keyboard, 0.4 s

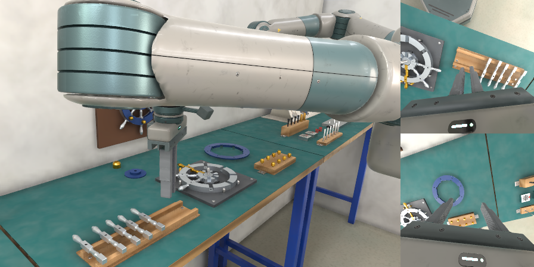R 204 228 1159, 0 100 0, 90 0 43, 87. L -60 338 656, 0 100 0, -23 0 -97, 16. Base. Camera 1186, 1 29 96, 100 -4 0

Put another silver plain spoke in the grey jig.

L> a18 f13 s41 e17
